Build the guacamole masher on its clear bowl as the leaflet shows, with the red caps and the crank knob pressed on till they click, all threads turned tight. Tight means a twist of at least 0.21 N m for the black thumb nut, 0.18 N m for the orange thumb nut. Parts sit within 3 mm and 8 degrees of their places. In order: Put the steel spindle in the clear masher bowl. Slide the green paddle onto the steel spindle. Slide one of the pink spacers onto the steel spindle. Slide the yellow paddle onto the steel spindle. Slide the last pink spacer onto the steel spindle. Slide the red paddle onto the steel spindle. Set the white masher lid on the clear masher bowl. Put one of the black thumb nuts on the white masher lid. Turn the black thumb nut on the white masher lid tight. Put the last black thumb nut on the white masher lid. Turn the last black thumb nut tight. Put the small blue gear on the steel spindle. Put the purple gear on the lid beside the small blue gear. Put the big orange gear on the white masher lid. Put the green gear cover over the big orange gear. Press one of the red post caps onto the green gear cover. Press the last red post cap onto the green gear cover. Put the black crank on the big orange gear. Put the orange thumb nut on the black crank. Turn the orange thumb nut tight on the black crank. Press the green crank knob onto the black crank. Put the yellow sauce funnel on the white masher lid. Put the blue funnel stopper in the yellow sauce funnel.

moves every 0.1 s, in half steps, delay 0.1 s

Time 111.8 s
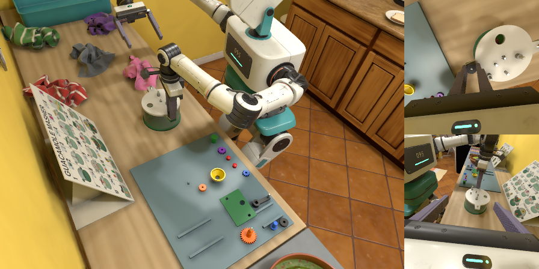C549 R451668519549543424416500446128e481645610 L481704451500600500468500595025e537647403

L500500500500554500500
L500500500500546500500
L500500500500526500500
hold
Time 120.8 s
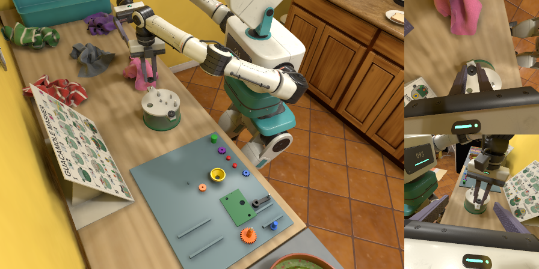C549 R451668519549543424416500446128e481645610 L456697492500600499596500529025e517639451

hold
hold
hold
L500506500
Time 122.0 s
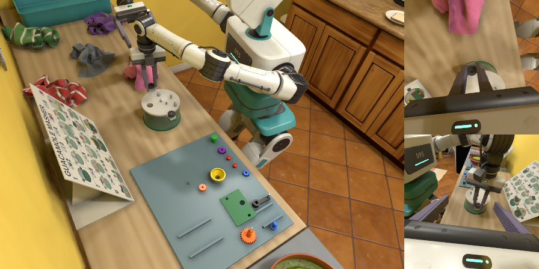C549 R451668519549543424416500446128e481645610 L456702491500600500597500526025e517642447

L504502500500600500500
L504502500500602500500
L505502498500604500500
L504502497500604500500
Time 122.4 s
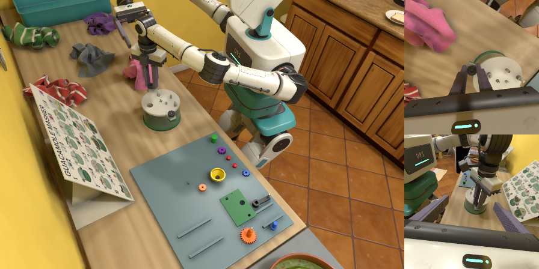C549 R451668519549543424416500446128e481645610 L457702491500600500588500452025e516643446

L505502496500602500500
L505502496500602500500
L503502495500602500500
L503502495501602498500
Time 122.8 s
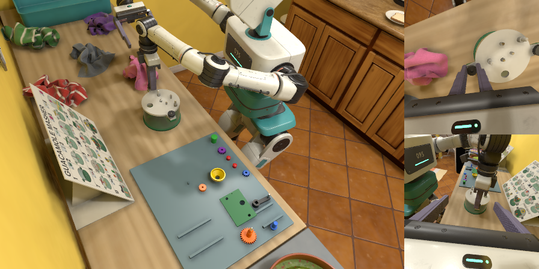C549 R451668519549543424416500446128e481645610 L458702490500600500529500404025e516645444

L501502494500602500500
L499502493500602500500
L499502493500602500500
L498502495500600500500
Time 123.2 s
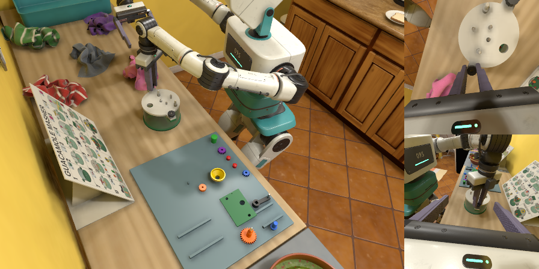C549 R451668519549543424416500446128e481645610 L458702489500600500453500412025e516647443

L497502494500600500500
L496502495500602500500
L496502495498602499500
L495502497498602499500
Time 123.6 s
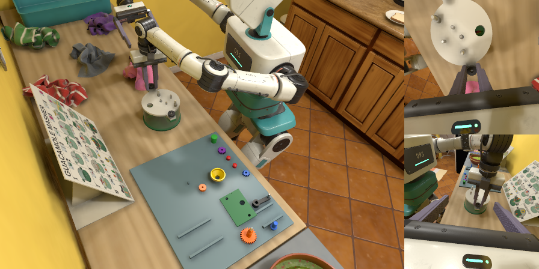C549 R451668519549543424416500446128e481645610 L457702489500600500405500469025e515648442

L495502497500602500500
L494502499500600500500
L494502499498600499500
L494502499499602502500
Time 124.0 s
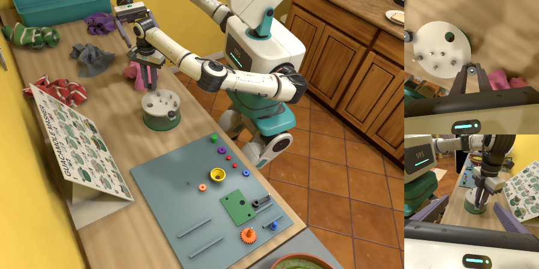C549 R451668519549543424416500446128e481645610 L456702489500600501410500544025e515650444

L495502502499602502500
L495502502499602502500
L496502503500602500500
L496502503499600502500
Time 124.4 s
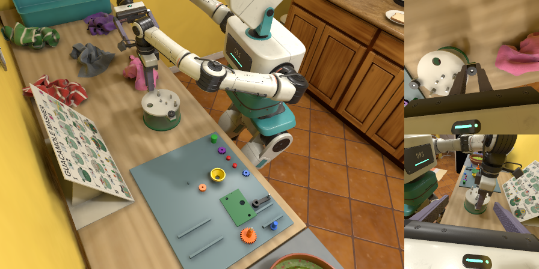C549 R451668519549543424416500446128e481645610 L455703490500600501468500595025e514650445

L498502504499600502500
L498502504500594500500
L499502502500560500500
hold
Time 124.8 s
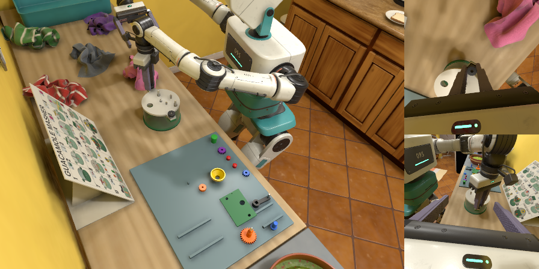C549 R451668519549543424416500446128e481645610 L455703490501600500537500593025e514651447

hold
hold
L498502499500500500510
hold
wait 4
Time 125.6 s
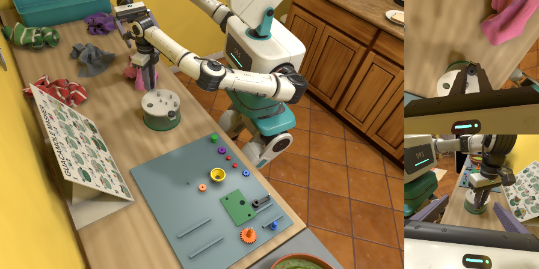C549 R451668519549543424416500446128e481645610 L455703491501600500541500591025e514651447

hold
hold
L500500500499476502500
L503500499499436502500
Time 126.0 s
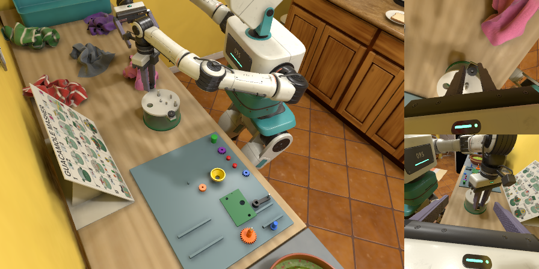C549 R451668519549543424416500446128e481645610 L455703490501600500538500592035e514651447

L505498498500408500500
L504500500502398501500
L503500499500398500500
L504500497501398498500
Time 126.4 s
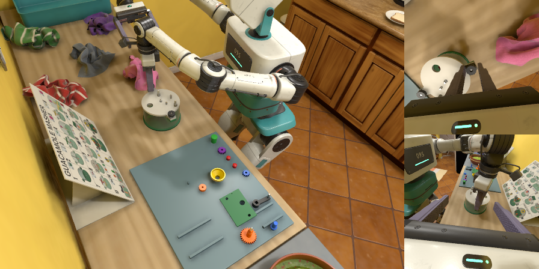C549 R451668519549543424416500446128e481645610 L456703490499600500471500596035e514651445

L505500498500398500500
L503500499500398500500
L500500500500398500500
L500500500500398500500
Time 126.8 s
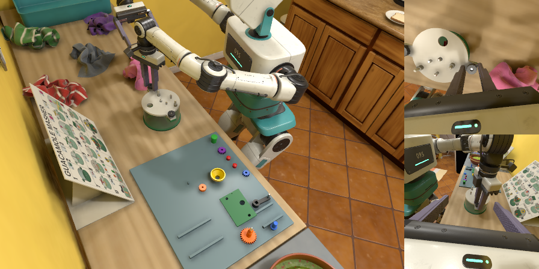C549 R451668519549543424416500446128e481645610 L457703490500600500412500547035e515650444

L500500500500398500500
L500500500500398500500
L500500500500398500500
L500500500502398501500
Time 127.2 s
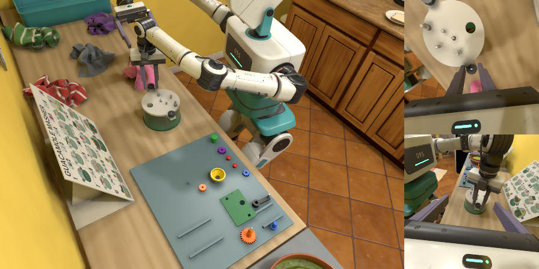C549 R451668519549543424416500446128e481645610 L457703490500600500404500472035e515649445

L500500500502398501500
L500500500500400500500
L500500500498400499500
L500500500500398500500
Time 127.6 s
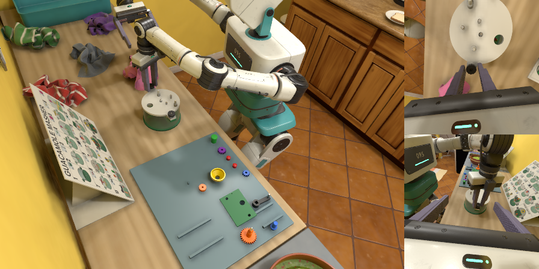C549 R451668519549543424416500446128e481645610 L457703490500600500451500413035e515648444

L500500500500398500500
L500500500500398500500
L499500502500398500500
L500500500500398500500
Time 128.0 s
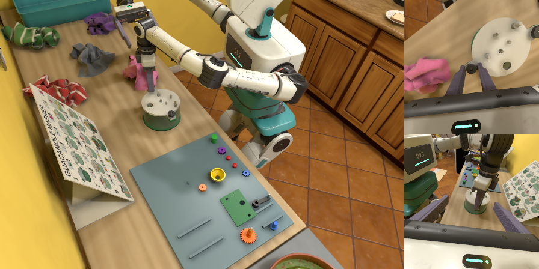C549 R451668519549543424416500446128e481645610 L457703490500600500526500404035e515647445

L500500500500398500500e504486502
L500500500500398500500
L500498500500398500500
L500500500500398500500
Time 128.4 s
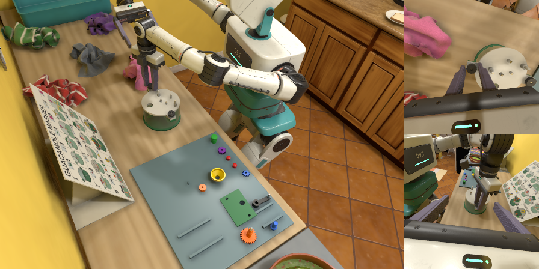C549 R451668519549543424416500446128e481645610 L457703490500600500587500450035e516644445

L500500500500398500500
L500500500500400500500
L500500500500422500465
L500500500501462498500
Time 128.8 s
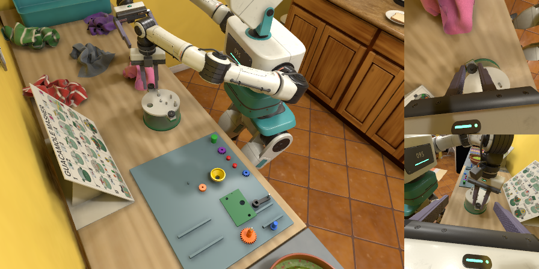C549 R451668519549543424416500446128e481645610 L456703490500600500597500523035e517642445

hold
hold
hold
hold
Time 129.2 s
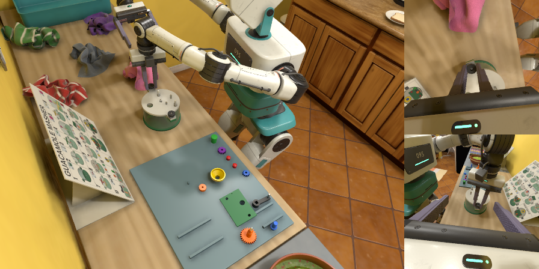C549 R451668519549543424416500446128e481645610 L457703490500600500595499532025e517642446

L500500500499524502500
L500500500499564502500
L500500500500592500500
L500500500500602500500
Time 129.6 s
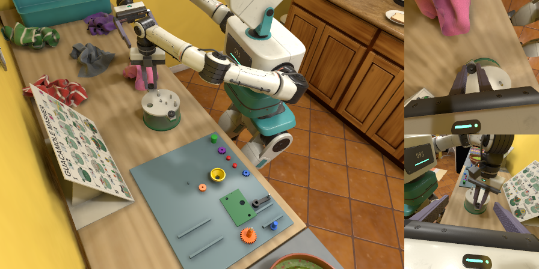C549 R451668519549543424416500446128e481645610 L457703490500600500600500500025e517643445

L500500500500602500500
L500500500500602500500
L500500500500602500500
L500500500502602501500
